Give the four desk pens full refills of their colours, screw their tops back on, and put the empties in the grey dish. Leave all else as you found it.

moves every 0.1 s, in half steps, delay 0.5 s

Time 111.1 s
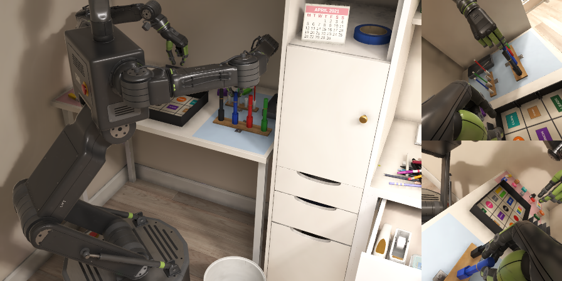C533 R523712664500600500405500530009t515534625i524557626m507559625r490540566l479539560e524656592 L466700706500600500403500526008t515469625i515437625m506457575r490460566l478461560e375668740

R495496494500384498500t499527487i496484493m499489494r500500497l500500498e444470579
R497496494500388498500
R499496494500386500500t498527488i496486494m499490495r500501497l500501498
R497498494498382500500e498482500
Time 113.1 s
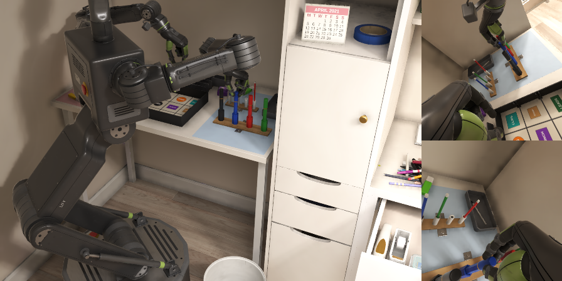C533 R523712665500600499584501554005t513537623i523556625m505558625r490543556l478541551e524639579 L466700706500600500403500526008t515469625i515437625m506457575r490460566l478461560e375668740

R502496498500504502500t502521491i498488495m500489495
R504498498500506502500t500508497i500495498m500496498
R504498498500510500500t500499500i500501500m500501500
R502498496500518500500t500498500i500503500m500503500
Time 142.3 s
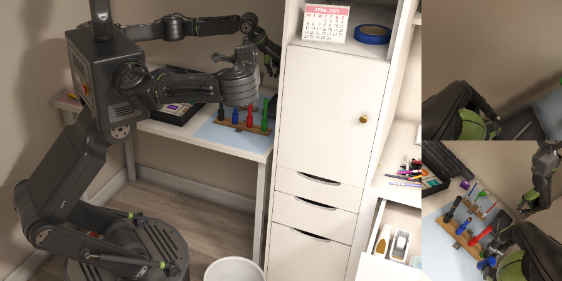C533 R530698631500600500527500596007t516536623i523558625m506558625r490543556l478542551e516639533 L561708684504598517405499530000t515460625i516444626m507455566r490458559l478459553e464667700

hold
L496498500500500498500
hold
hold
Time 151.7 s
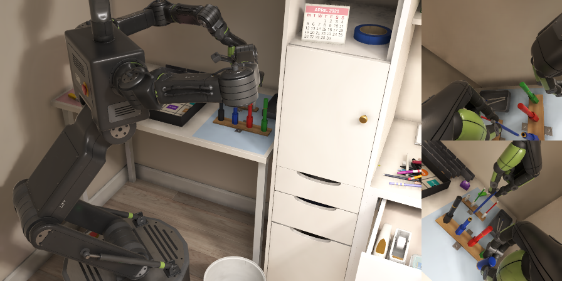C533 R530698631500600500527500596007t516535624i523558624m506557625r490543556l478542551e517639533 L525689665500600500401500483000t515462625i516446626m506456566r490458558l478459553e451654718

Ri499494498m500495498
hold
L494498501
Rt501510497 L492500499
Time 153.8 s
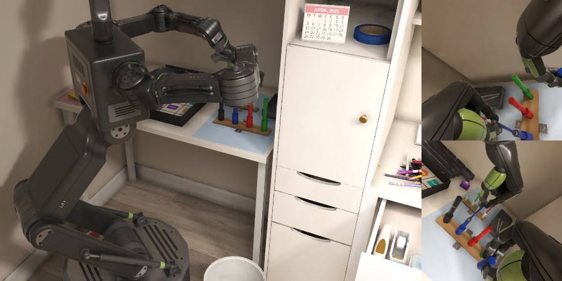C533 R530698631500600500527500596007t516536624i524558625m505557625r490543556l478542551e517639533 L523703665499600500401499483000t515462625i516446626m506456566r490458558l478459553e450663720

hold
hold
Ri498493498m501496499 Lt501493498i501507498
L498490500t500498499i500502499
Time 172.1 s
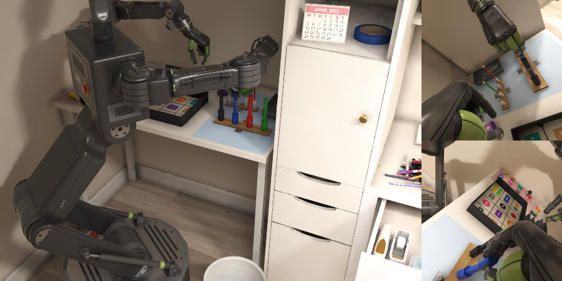C533 R523713665499600500407499536006t515536623i523558625m506557624r490543556l478542551e524656590 L488700708500600499403500526008t515470624i515437625m507457574r491460566l479461559e395661743

R496498498500380500500m500503500
R496496496500388500500t500498500m500503500r500499502l500499501e443482581 Le502500502
R499494494500398498500t500498500i500502500r500496504l501498505e456466555
R501496494500396498500t500497500m500502500r500499505l500499503
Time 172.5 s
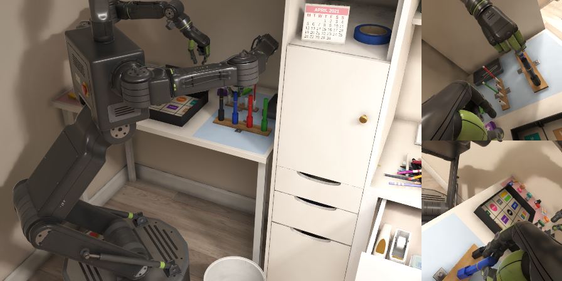C533 R523713664500600500400500505010t515534624i523559625m506559624r490543556l478542551e520657603 L488700708500600500403500526008t515470624i515437625m507457574r491460566l479461559e395661743

R499498494500388500500m500502501r500499503l501498503e491478509
R498500496498382500500r500501504l501498503e508494485
R500498498500380500500t500499501e523500471
R500498498500380500500r500501503e530496458
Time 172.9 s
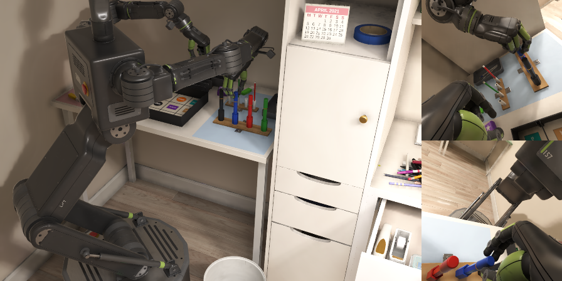C533 R523713665499600500430500429017t515531624i523563625m506563624r490542557l478541552e509653619 L488700708500600499403500526008t515470624i515437625m507457574r491460566l479461559e395660743

R500496498502380500500r500500502l500500501
R500496498502380500500l500500501
R498496498500380500500r500499501
R498498498500380500500r500499501l500501501
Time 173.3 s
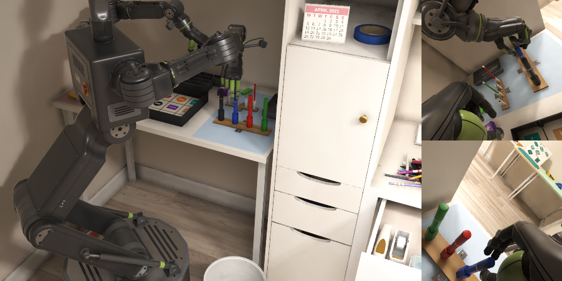C533 R523713664500600500506500400021t515529624i523564625m506565625r490541562l479538557e510651617 L488700708500600499403500526008t515470624i515437625m507457574r491460566l479461559e395660743

R498498498500380500500
R498498496500380500500i500501501
R498498496500380500500e525488403
R500498496500384502500
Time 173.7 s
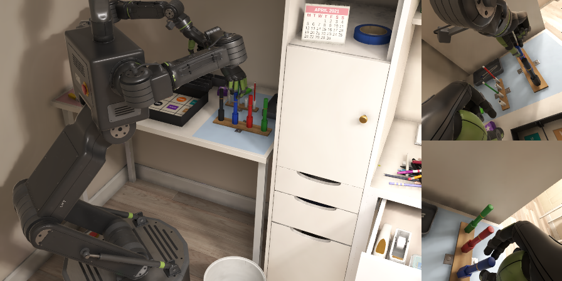C533 R523712665500600500582500443022t515528625i523564625m506565625r490541565l479538558e517644605 L488700708500600499403500526008t515470624i515437625m507457574r491460566l479461559e395660743

R500498498500392502500
R500496498502408502500
R500496498502446500500
R502496498502482500500
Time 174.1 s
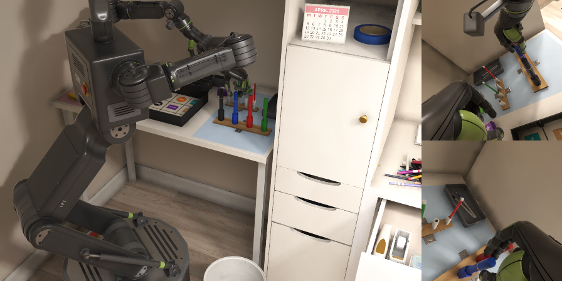C533 R523712665500600500596500528022t515528625i523565626m506565625r490540566l478539559e523640586 L488700708500600499403500526008t515470624i515437625m507457574r491460566l479461559e395660743

hold
hold
R500500498
Rt500502500i500497500m500499500
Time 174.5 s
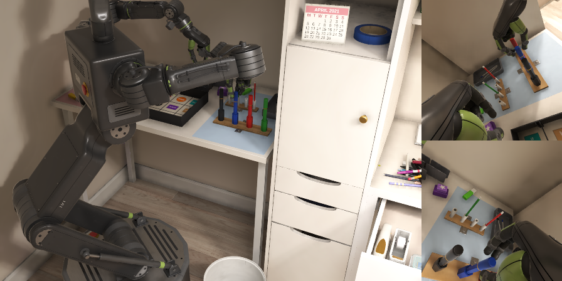C533 R523712665500600500552500585022t515528625i523566626m506565625r490540566l478539559e525641572 L488700708500600499403500526008t515470624i515437625m507457574r491460566l479461559e395660743

Rt500506500i500493500m500495500
R502498498500504500500t500506500m500495500
Rt500506500i500495500m500495500
R500498498500504500500t501503499i500497499m500498499
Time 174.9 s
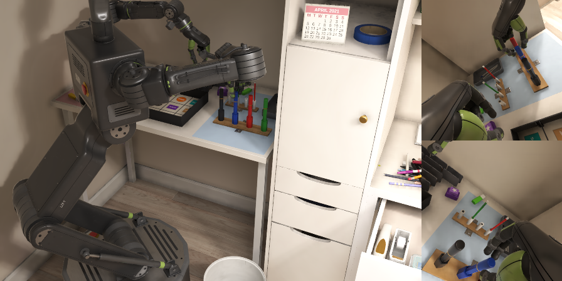C533 R523712665500600500549500587022t515528625i523566626m506565625r490540566l478539559e525641571 L488700708500600499403500526008t515470624i515437625m507457574r491460566l479461559e395660743

R500498498500506500500t501509497i499494498m500496498r500500498l501500499
R498498498500508500500t501513495i499493497m500495497r500500497l501500497
R498498498500534500500r500500497e497492525
R498498498500572500500t501512496i499493498r500500497l501500497
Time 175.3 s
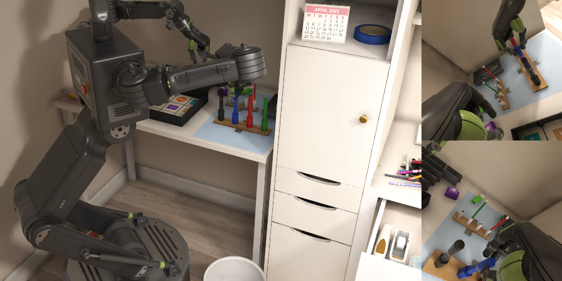C533 R523712665500600500551500586012t515533625i524559626m506561625r490540566l478539559e525641571 L488700708500600499403500526008t515470624i515437625m507457574r491460566l479461559e395660743

R498496498500600500500t502514496i498493498m499494498r500500497
R498498498500614500500t503515495i498492497m499493497r500500497l500501498
R500498498498620498500t504516494i498491497m499492497r500500497l500500498
R500498498498620498500l500500498
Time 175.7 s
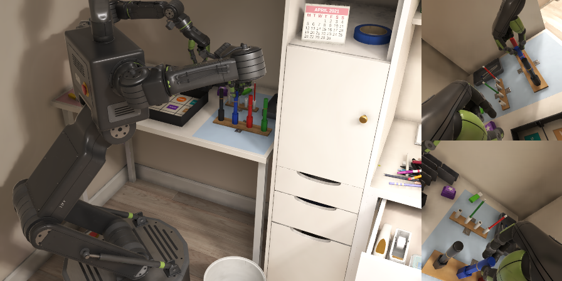C533 R523712665500600500557500582008t515535624i524557625m506559624r490540563l479539557e525640574 L488700708500600500403500526008t515470624i515437625m507457574r491460566l479461559e395660743

R498498498498622498500m500493497r500501498l500501498
R498498496498622500500e461520587
R498500496500622500500e458512577
R498498496500620500500i498491496r499501499l500501499e470544558
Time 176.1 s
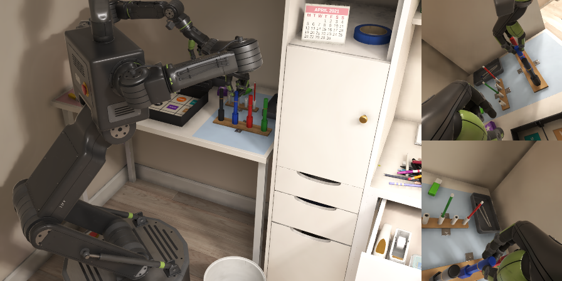C533 R523712665499600501597500522006t514536624i524557625m506559624r490540560l479540554e522641592 L488700708500600500403500526008t515470624i515437625m507457574r491460566l479461559e395660743

R498498496500620500500e473548549
R499502494498620500500e467522546
R500500496500620500500r500501499e468504542
R500498498502620498500e481512526
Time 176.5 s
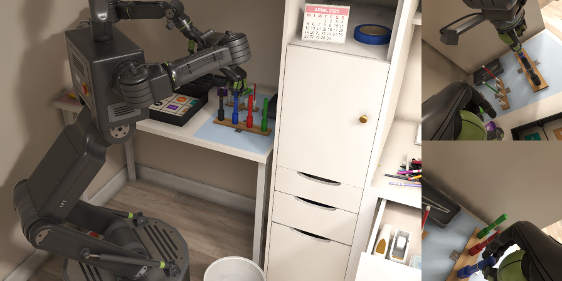C533 R523712665500600500578500437006t514537624i524557626m506558624r490541558l479541552e514644610 L488700708500600499403500526008t515470624i515437625m507457574r491460566l479461559e395660743

R500498498502620498500
R500498496500620500500e522538477
R500500496500620502500
R500500496500620500500
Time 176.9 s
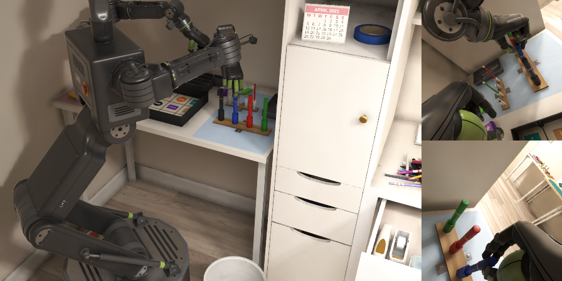C533 R523713664500600499500499400006t514536624i524556625m506558624r490542557l478542551e508650620 L488700708500600500403500526008t515470624i515437625m507457574r491460566l479461559e396660743

R500498496500620498500
R500498496500622500500
R498496496502602500500
R498496496502556500500
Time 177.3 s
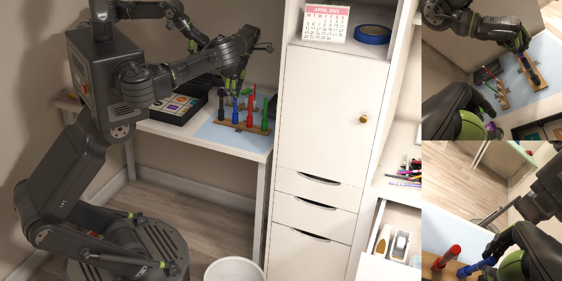C533 R523713665500600500422500438006t514536623i524556625m506558624r490542556l478542551e512656615 L488700708500600499403500526008t515470624i515437625m507457574r491460566l479461559e395660743

hold
hold
hold
hold
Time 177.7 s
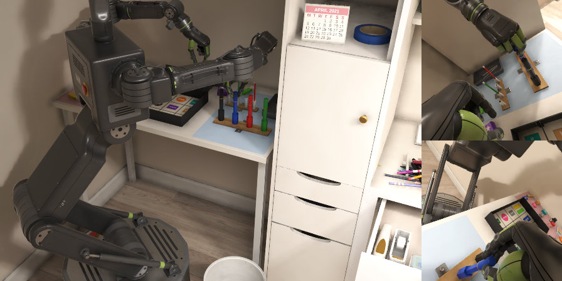C533 R523713664500600499402500521006t514536623i524557625m506558624r490542556l478542551e523655592 L488700708500600499403500526008t515470624i515437625m507457574r491460566l479461559e395660743

Rt505515495r500501499
R498498498500492500500t502507498i499496499m500497499
R498498498500478500500t499500500i500501500m500501500r500499500
R500498500500440500500t500498500i500502500m500503500r500499500
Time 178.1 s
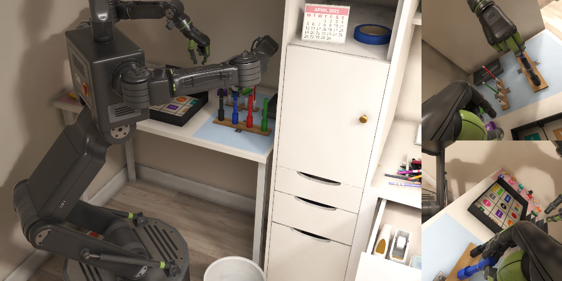C533 R523713665500600500406500535006t514536624i524556625m506558624r490542556l478542551e524655590 L488700708500600499403500526008t515470624i515437625m507457574r491460566l479461559e395660743

R500500498502402500500t500496500i500504500m500504500
R498500498502382500500t500495500i500507500m500506500r500499502l500499501
R496498498500378498500t500494500m500504501r500499506l500499503
R496496496498380498500t501497500r500499506l501497504e437480585
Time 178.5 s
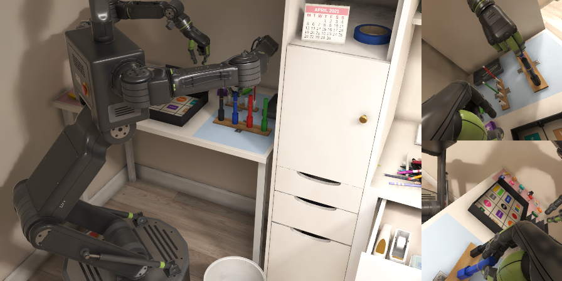C533 R523713664500600500405500531007t514536624i524557625m506558624r490543556l478542551e524655592 L488700708500600500403500526008t515470624i515437625m507457574r491460566l479461559e395660743

R498496496498382498500r500499503l501499505e449466562
R501496494500382498500r500500502
R501498494500380500500r500500502l500500503e498482502
R501498494498380500500r500500502e516498480
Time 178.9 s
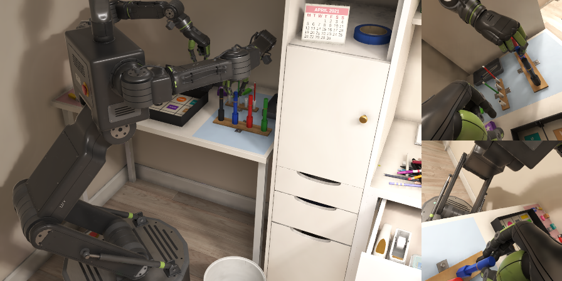C533 R523713665500600501408500461018t514531624i524563625m506564625r490541557l478541552e513657613 L488700708500600499403500526008t515470624i515437625m507457574r491460566l479461559e395660743

R500500498500380500500r500500502l500500502e527506469
R498496500500380500500r500500502
R498494500502380500500e518438460
R500496498500380500500
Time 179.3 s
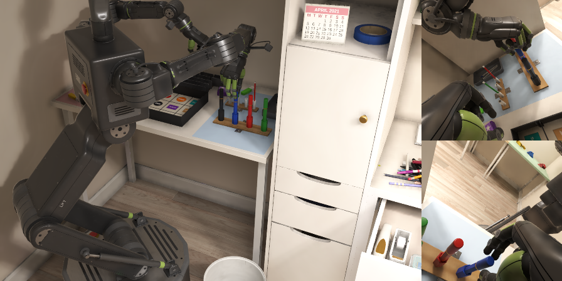C533 R523713664500600500471500404022t515528624i524565625m506565625r490540563l479539557e508650620 L487700708500600499403500526008t515470624i515437625m507457574r491460566l479461559e395660743

R499498494498382500500
R498500496500380500500
R498498498500380502500
R498498498500380502500
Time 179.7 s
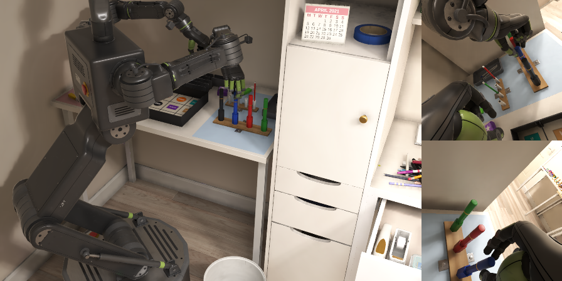C533 R523713665500600500557500418022t515528624i524565625m506565625r490540565l478539559e513644611 L488700708500600499403500526008t515470624i515437625m507457574r491460566l479461559e395660743

R498498496500386500500
R498496496502424500500
hold
hold
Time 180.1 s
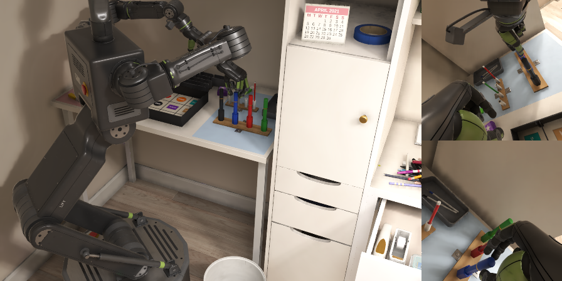C533 R523712665500600500600500493022t515528624i524565625m506565625r490540566l479539559e519636595 L488700708500600499403500526008t515470624i515437625m507457574r491460566l479461559e395660743

hold
R500498498500500500500
hold
R502498496500502500500t500504500i500495500m500495500
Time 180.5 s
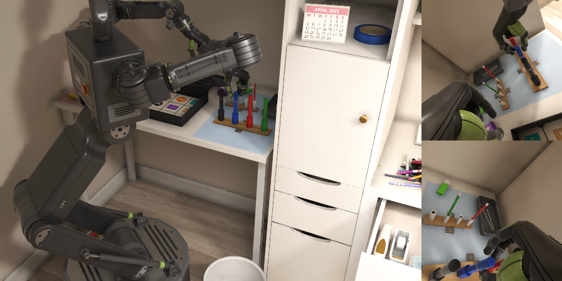C533 R523712665500600500582500557022t515528624i524565625m506565625r490540566l479539559e523636582 L488700708500600500403500526008t515470624i515437625m507457574r491460566l479461559e395660743

R504500496500504500500
R504500496500504500500i500495500m500495500
R502498496500504500500t500503501i499495500m500495500
R500498496500506500500
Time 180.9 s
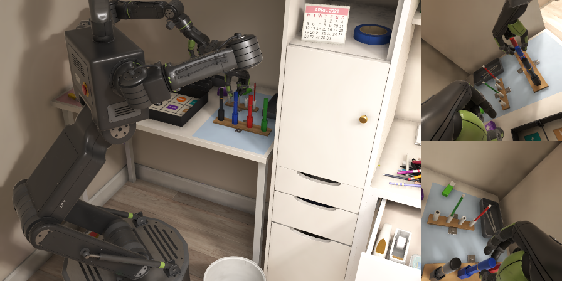C533 R523712665500600500582500557022t515528624i524565625m506565625r490540566l479539559e523636581 L488700708500600499403500526008t515470624i515437625m507457574r491460566l479461559e395660743

R498498498502508500500t500504500
R498498498500530500500t500505498i500497499m500498499
R498500498500574500500t501510496i499495498m500496497r500500497l500500497
R498500500500606500500t501511496i499494498m500495497l501500497
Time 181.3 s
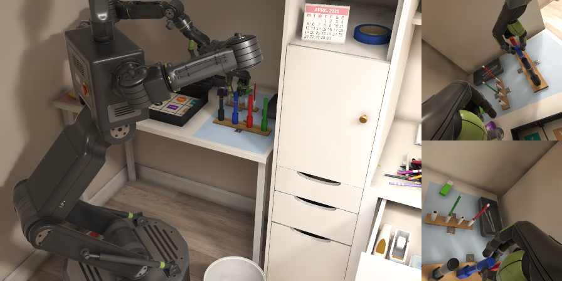C533 R523712664500600500584500555012t515532624i524559626m506559626r490540566l479539559e523636582 L488700708500600499403500526008t515470624i515437625m507457574r491460566l479461559e395660743

R498498500500620498500t502513496i499494498m500494498r500500497
R500498498500622498500t502515495i499492497m500493497r500500497l501501498
R500498498500622500500t503517494i498492497l501500498
R500498496500622500500t503518494i498491497m499492496r500500497l500500498e466530570
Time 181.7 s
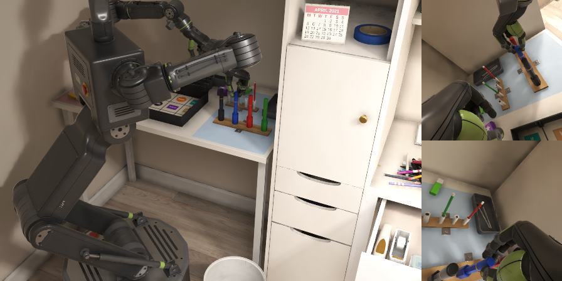C533 R523712664500600500595500530008t515534624i524557625m506557625r490540565l478539559e522637588 L488700708500600500403500526008t515470624i515437625m507457574r491460566l479461559e395660743

R500498498500620500500r500500497l500500498e472554559
R498498498500620500500e475554547
R499500494498622502500t503516494r500501498l500501498e469528546
R500498496500620500500e468504542
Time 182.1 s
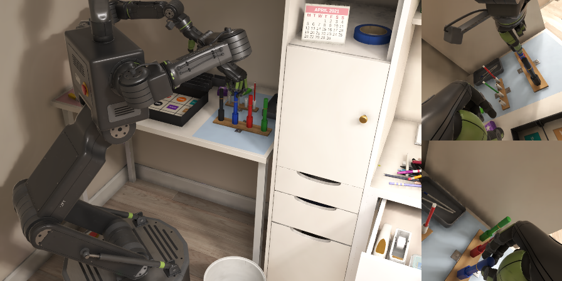C533 R523713665500600501583500445006t515535624i524556625m506556625r490540561l479540555e515642607 L488700708500600499403500526008t515470624i515437625m507457574r491460566l479461559e395660743

R500498498500620498500t502515495m500493497r499501498l500501498e479510525
R500498498502620498500 Le500508500
R500498496502620500500e527536473
R499500494502620500500t503514495i498492497m500493497r500502499l500501500
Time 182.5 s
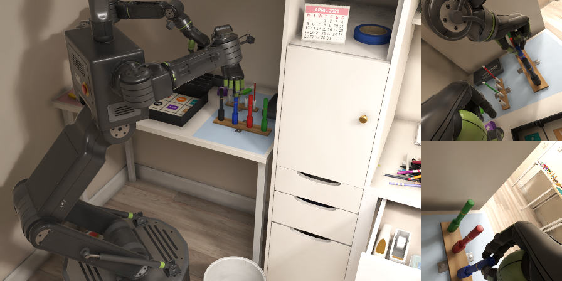C533 R523713664499600499508499400005t515536624i524556625m505556625r491540558l479540553e509650618 L488700708500600500403500526008t515470624i515437625m507457574r491460566l479461559e396660743

R500498496500620500500i498493497m500494497
R500498498500620500500t505513496i498494498
R498498498502622500500t507513496i498495498e559508377
R498498496502600502500t510513496i498494498m500492497
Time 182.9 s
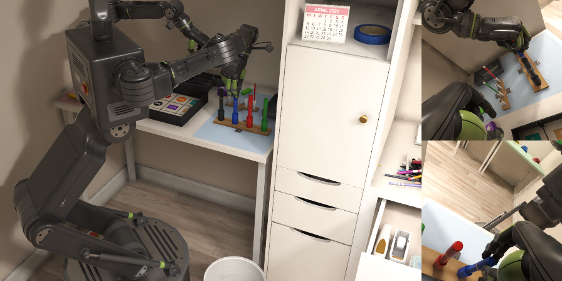C533 R523713665500600500428500431006t514535624i524556625m505556625r490541556l478541551e510655618 L488701708500600499403500526008t515470624i515437625m507457574r491460566l479461559e396661743

R498496496502552502500
Rt510513496
hold
Rt511512496i499496498
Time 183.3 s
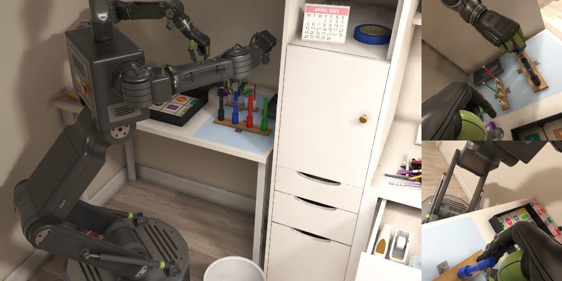C533 R523713665501600499401501513005t510536623i524556625m506556625r490543556l478542551e522656597 L488700708500600499403500526008t515470624i515437625m507457574r491460566l479461559e395661743

Rt508509498i499497499m500494498
R498498498500494500500t503503499i500499499m500498499
R498498498500482500500t499499500i500501500m500501500
R500496498500454500500t499497500i500503500m500503500
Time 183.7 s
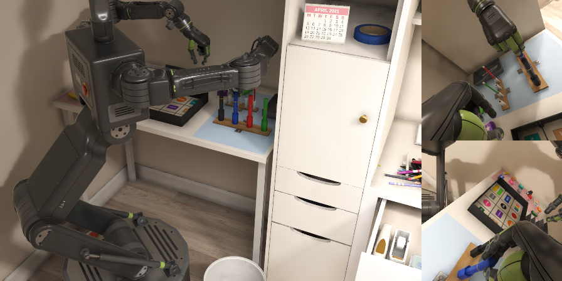C533 R523713664500600500406500535005t511535624i524555625m506557625r490543556l478542551e524656590 L488700708500600499403500526008t515470624i515437625m507457574r491460566l479461559e395661743

R500494498500428500500t500496500i500505500m500505500
R498494498500414500500t503492500i500511500m500510499r500498504l501498503
R498494498500408498500t503495500m500507499r500499504l500499503
R500494496500406498500t503497500i500505500m500504500r500498507l500498505
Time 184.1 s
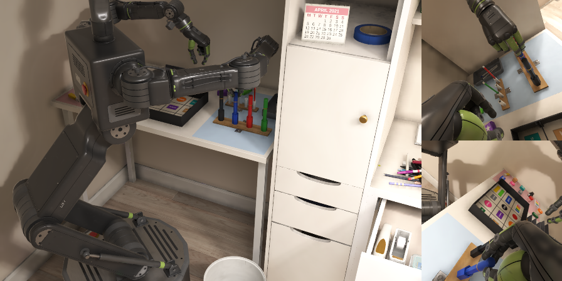C533 R523713664500600500404500529008t511534624i524555625m506557626r490543556l478542551e524657592 L488700708500600500403500526008t515470624i515437625m507457574r491460566l479461559e395661743

R500494496500408498500l500499503e449480570
R500494496500408498500r500500503e454464557
R500492496500412498500r500500502l501500502
R500486496498432500500r500500502e476472523
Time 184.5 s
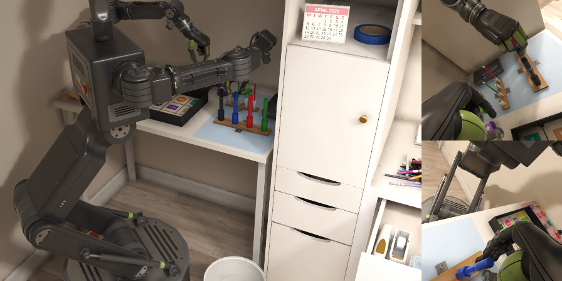C533 R523712665500600500404500471024t513527624i524566625m506566625r490541559l478541553e516657609 L488700708500600499403500526008t515470624i515437625m507457574r491460566l479461559e395661743

R501478494498456500500t501500501r500500502e485472512
R515464488500480500500l500500502e488462503
R530458481r500500501e488462501
R551468472e494478497
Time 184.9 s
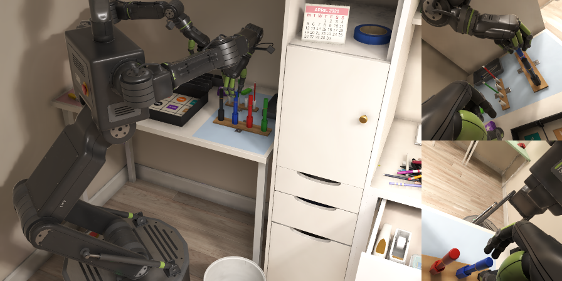C533 R523711665500600500444500417026t514526624i524567625m506567625r490541564l478540557e508651620 L488700708500600499403500526008t515470624i515437625m507457574r491460566l479461559e395661743

R561496467e500506498
R547520473500504500500e506528501
R525532485500508500500e504538502
R507538493500510500500e502540502
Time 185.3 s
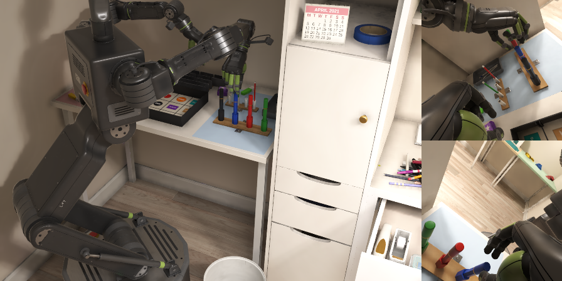C533 R526705663500600500461500408026t515526625i524567625m506567625r490541566l479539559e506643621 L488700708500600499403500526008t515470624i515437625m507457574r491460566l479461559e396661743

R500534496500510498500e502534502
R498520496
hold
hold
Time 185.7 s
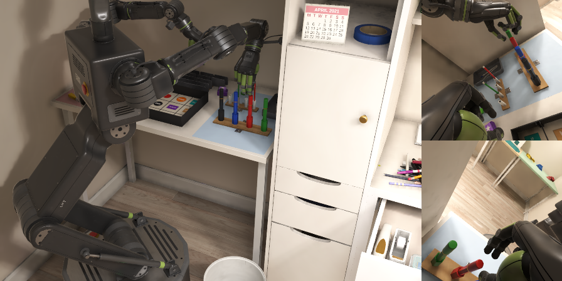C533 R536708658499600500458499409026t515526625i524567625m506567625r490540566l478539560e507647621 L488700708500600499403500526008t515470624i515437625m507457574r491460566l479461559e396661743

hold
R500498496500498500500t500506500i500497501m500495500
R499498494500496500500
R499498494500496500500t500506500i500495500m500495500
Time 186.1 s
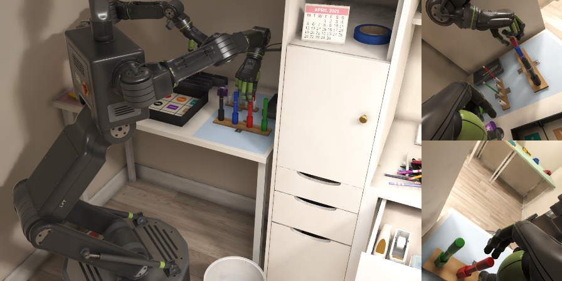C533 R536713658500600499454500411026t515526625i524567625m506567625r490540566l478539560e507651621 L488700708500600500403500526008t515470624i515437625m507457574r491460566l479461559e395661743

R500496496502496500500t500506500i500493500m500495500
R498498496502496500500t500506500m500495500
R498498496500494500500i499495500m500495500e502508500
R500498496500486500500t501512496i498495498m500495498r500500499l500500499e504508498
R500500496500474500500t502523491i498491496m499491495r500500497l501500497e507504493
R498500496500440500500t502522491i498491496e520500478
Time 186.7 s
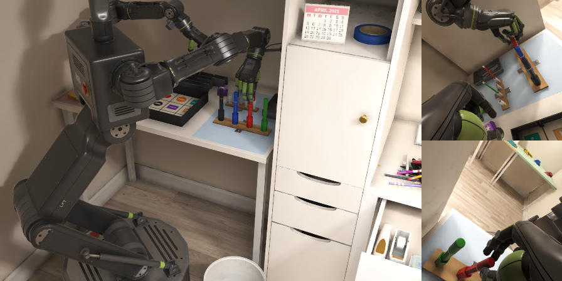C533 R537713658500600499457499410014t515533625i524562626m506562625r490540566l478539560e508650620 L488700708500600499403500526008t515470624i515437625m507457574r491460566l479461559e395661743

R498498496500404500500t501519492i499492497m500492496r500500497l501500497e530490458
R500496496500384500500t501522490i498490496m500491495r500500497
R502496496500380500500t500525488i498487495m500490495r500500497l500500498
R502496496500382500500t498527487i497485494m500490495r500500497l500500498
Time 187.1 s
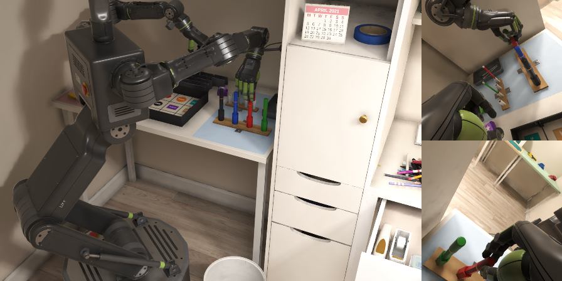C533 R537712658500600500464500407008t515535625i523558626m506559626r490540566l478539559e509650619 L488700708500600499403500526008t515470624i515437625m507457574r491460566l479461559e396661743

R502496496500384500500t497527487r500500497l500501498e527466435
R502498498500382500500l500501498
R502498498502382500500t497527487r500501498l500501498
R500498498502384502500t497526487i497486494l500501498
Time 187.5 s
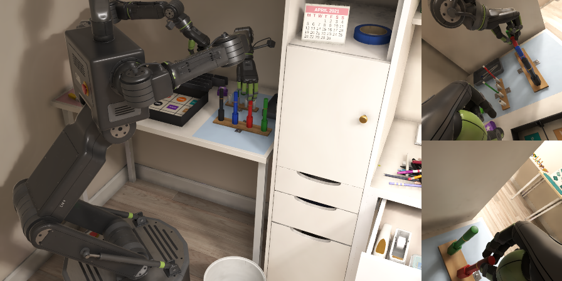C533 R537713658500600500534500406005t520538624i524559625m505556624r490540562l479540556e515645609 L488700708500600499403500526008t515470624i515437625m507457574r491460566l479461559e395661743

R500498498500384502500t497525488i497487495r499501498
R500498498500382502500
R498498498502384502500
R498498498502402500500t498527487i498487494m500488494r500502499
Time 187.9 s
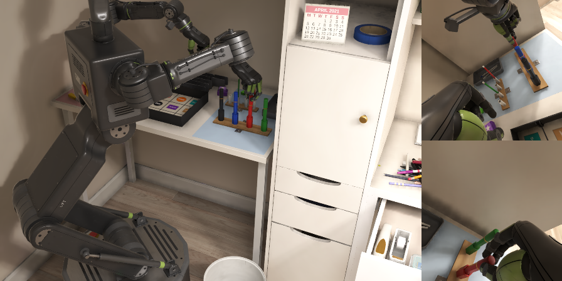C533 R536713658500600499594500466005t518538624i524558625m506557624r490540558l479541553e521638592 L488700708500600499403500526008t515470624i515437625m507457574r491460566l479461559e396661743

R500498496502420500500
R500498496502428502500e500504464
R500498498502450502500
R500496500502478500500t502526488i497489496m498485493
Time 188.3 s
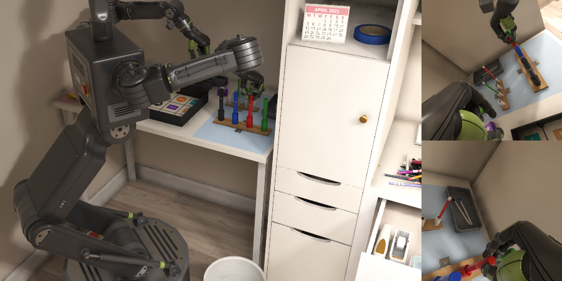C533 R536712658500600499586501550005t517538624i524558625m506558625r490541556l478541551e525638572 L488700708500600499403500526008t515470624i515437625m507457574r491460566l479461559e395661743

Rt503525488i497490496
Rt503524489m499486493
hold
R500498500500502500500t501511496i499496498m501494497
